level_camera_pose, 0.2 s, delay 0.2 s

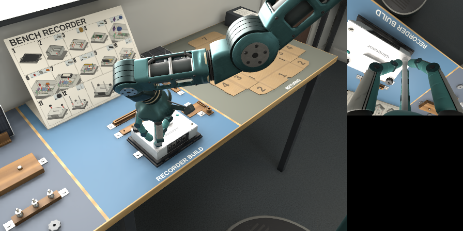R -45 598 603, 1 100 0, -70 0 -72, 16, tips 0 -16 152, 14 8 152, -14 8 152. Base. Camera 1486, 0 65 76, 100 -1 0
R489649401501600500430500428016t500500500i500500500m500500500 B500500500

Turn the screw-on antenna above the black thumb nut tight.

R489649401501600500515500401016
